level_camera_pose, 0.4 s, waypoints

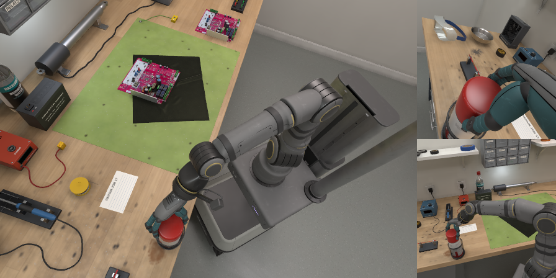R 5 664 111, 13 94 -32, -91 -1 -40, 62, tips 14 2 104, 19 77 105, 4 76 105. Camera 822, 13 86 49, 99 -15 0
R501666278513594468409499460062t500500500i500500500m500500500

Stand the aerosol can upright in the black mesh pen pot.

R500655281514594469409500460081t499488499i500509500m500512500
